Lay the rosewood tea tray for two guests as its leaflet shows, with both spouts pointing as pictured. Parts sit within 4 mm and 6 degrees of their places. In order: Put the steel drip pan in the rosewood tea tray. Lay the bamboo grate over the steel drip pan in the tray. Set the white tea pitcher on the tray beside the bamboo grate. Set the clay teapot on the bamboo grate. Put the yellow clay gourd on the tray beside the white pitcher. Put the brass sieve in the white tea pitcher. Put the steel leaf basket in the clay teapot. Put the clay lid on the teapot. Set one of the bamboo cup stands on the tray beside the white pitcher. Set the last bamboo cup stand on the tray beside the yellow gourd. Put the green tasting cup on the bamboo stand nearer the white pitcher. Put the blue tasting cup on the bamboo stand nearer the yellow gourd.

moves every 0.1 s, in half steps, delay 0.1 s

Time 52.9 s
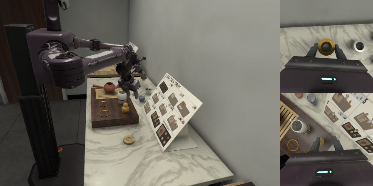C525 R504602462525590535581500441044e450538372 L518620589554584506508501400057e409559608

R538470499498528500500 L462466402498518502500
R530472498498520500500 L462470402498520502500e506488499
R518480497498512500500 L464472402500520500500
R506490497 L464472402500518500500
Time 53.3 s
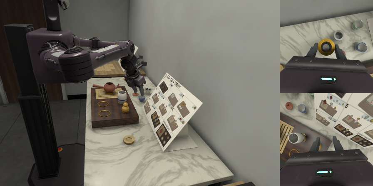C525 R509597462529591531573500431044e455535375 L511614570554584499495501400057e409557608

R500496500500502500500 L464472402498518500500
R498498500 L464472402498520500500
L464474402500520502500
L462476402500518502500
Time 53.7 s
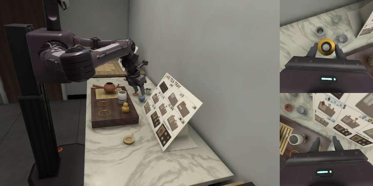C525 R510597462529591530572500430044e455535376 L503608548552585491481501402057e414557606

L462476402500518500500e538482481
L462476402500520500500e540460480
L462476402498518500500e543454474
L462478402498516500500e546454465
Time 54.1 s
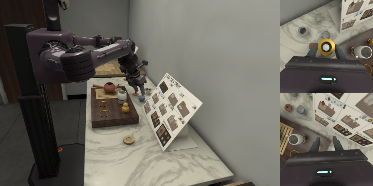C525 R510597462529591530572500431044e455535376 L495603526551585483467501405057e422549601

L462480402500516500500e551458460
L462482402500516500500e550456453
L462488402500516500500e549462447
L462492404500514500500e546458441
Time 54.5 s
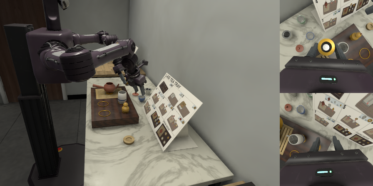C525 R510597462529591530572500431044e455535376 L486600501548585477455501411057e434540590

L466500420498510500500e539468444
L476510445498506500500
L486512470498504500500
L493506491
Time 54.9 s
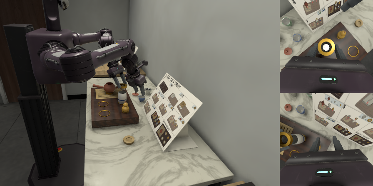C525 R510597462529591530572500431044e455535376 L482601491547585474451501413057e440536581

L496500501500502500500
hold
L498498500
hold
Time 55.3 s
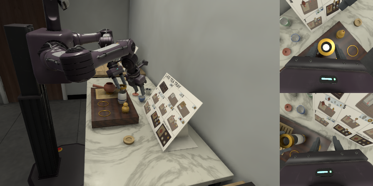C525 R510597462529591530572500431044e455535376 L482602490546585474450500413057e440536581

hold
R496498503
hold
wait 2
L498512502
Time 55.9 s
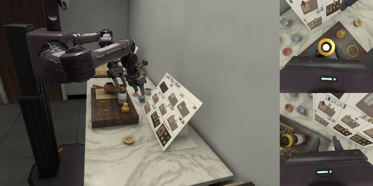C525 R510597462529591530572500431044e455535376 L482602490546585474450500413057e440536581

L501524504
L499526504
L498522502
L496522503
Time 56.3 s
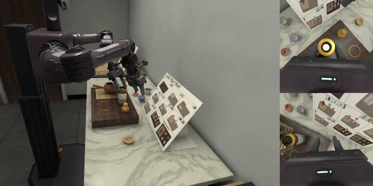C525 R510597462529591530572500431044e455535376 L483607491546585474450500413057e440540581

L496520503
L498512500
hold
hold
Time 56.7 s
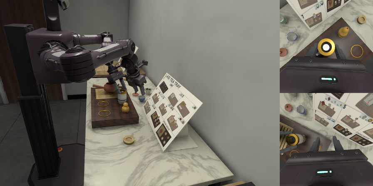C525 R510597462529591530572500431044e455535376 L483610491546585474450501413057e440541581

hold
L498498502500500500516
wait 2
L496498501
hold
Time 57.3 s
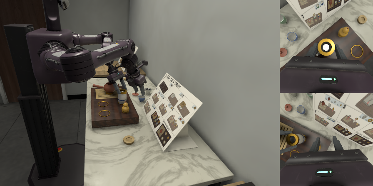C525 R510597462529591530572500431044e455535376 L483610491546585474450501413073e440541581

hold
L497488505
L493468509
L506460525502500500500
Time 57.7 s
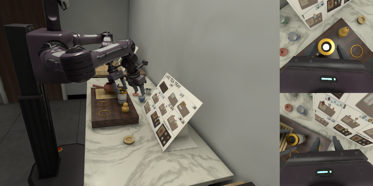C525 R510597462529591530572500431044e455535376 L482606492546585474450501413073e440540582

L532464554502500502500
L553474575503500504503
L562488584503500506500
L563500586503500506500
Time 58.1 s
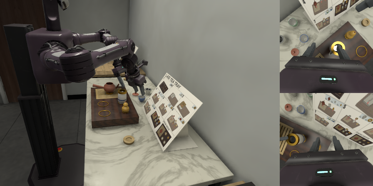C525 R510597462529591530572500431044e455535376 L493602507544587476450501413073e433538591

L559506589503500506500
L557510589503500506500e479498521
L553514591503500506500
L552516594503498506500
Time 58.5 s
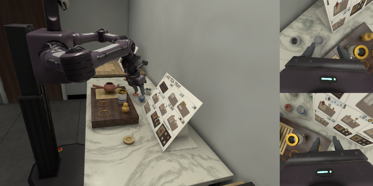C525 R510597462529591530572500431044e455535376 L506604527539589478450500413076e428538596

L550520594503498506500
L546526595505500503500
L541530593505500503500
L539538587503500506500
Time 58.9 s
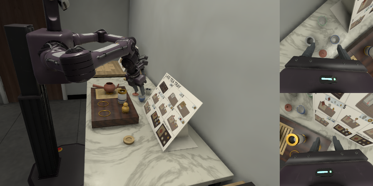C525 R510597462529591530572500431044e455535376 L517610548536591480451501413076e427539597

L538550580503500504500
L535552560502498502500
L525550531502498502500
L514534510
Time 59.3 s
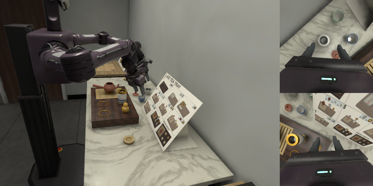C525 R510597462529591530572500431044e455535376 L525623561533593482451500413076e431544594

L502514502
hold
L496498501500500500500
hold
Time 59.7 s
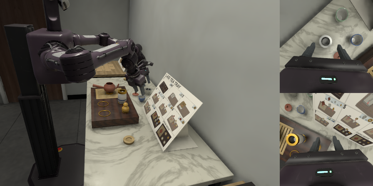C525 R509597462529591530572500431044e455535376 L525624561533593482451501413076e431545593

hold
L506514497
L512530496
L513542494
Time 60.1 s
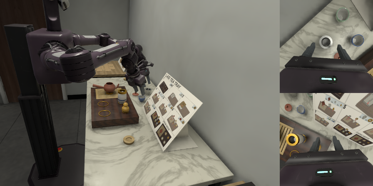C525 R510597462529591530572500431044e455535376 L528628561533593482451500413076e433546591

L513542494500500500460
L509530495500500500460
L504514497500500498460
L500504498500500498500
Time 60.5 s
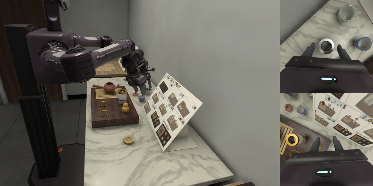C525 R510597462529591530572500431044e455535376 L530634559533593482451501413066e436550588

L496500501500500500460
L496498501500500500460
L496498501500500500490
L496498501500500500490
L496498501500500500490
hold
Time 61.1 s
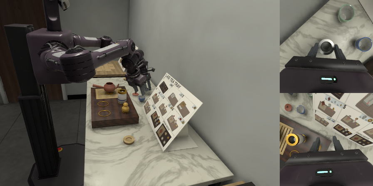C525 R510597462529591530572500431044e455535376 L530634559533593482451501413054e436550588

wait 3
L496482499500502500500
L490462497500504500500
L470444490500510500500
L447434481500516500500
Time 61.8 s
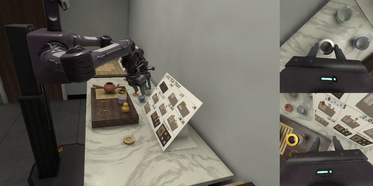C525 R510597462529591530572500431044e455535376 L528629559532593481449501414054e433546591

L428432476500522500500
L415436472500526500500
L411442470500528500500e455470537
L409446468498530502500e458472530
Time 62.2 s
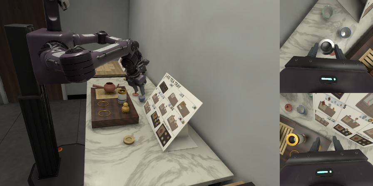C525 R509597462529591530572500431044e455535376 L512615553529593476435502424054e423539601

L408450466498532502500e458478528
L406452467500534500500
L404452465500534500500
L404456463500532502500
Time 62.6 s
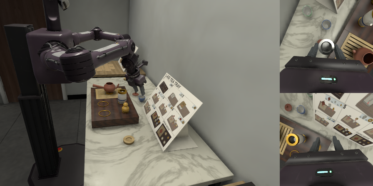C525 R510597462529591530572500431044e455535376 L492603546523593470418502443054e412535607

L404460463500530502500
L404462463498528502500
L404470461498526502500
L407478459500524500500e475490508
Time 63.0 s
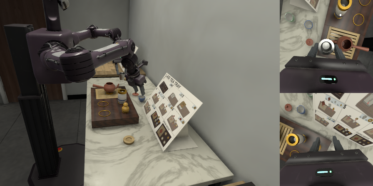C525 R510597462529591530572500431044e455535376 L471595537515593466408501462054e404533610

L428494464500518502500
L453508470498512502500
L475510483
hold
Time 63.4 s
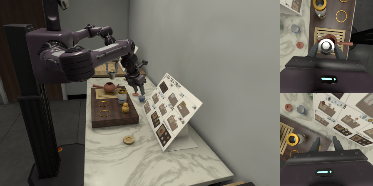C525 R509597462529591530572500431044e455535376 L458595530510593464404500473054e402533611

hold
L498498498
L495500497
L490510487
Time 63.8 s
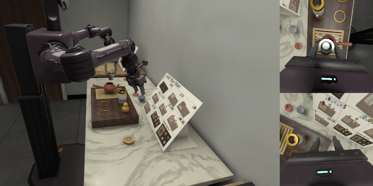C525 R510597462529591530572500431044e455535376 L458595530510593464404500473054e402533611

L487522480
L488526484
L490526489
L495524495
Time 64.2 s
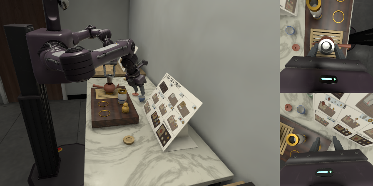C525 R510597462529591530572500431044e455535376 L455600526510593464404500473054e404535611

L496522499
L496520501
L498520500
L498520500
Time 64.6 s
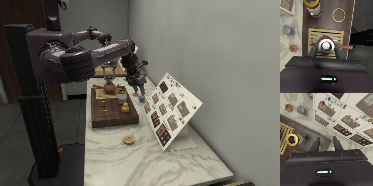C525 R510597462529591530572500431044e455535376 L455605526510593464404500473054e404537611

L498522500
L498522500
L498518500
L498510500
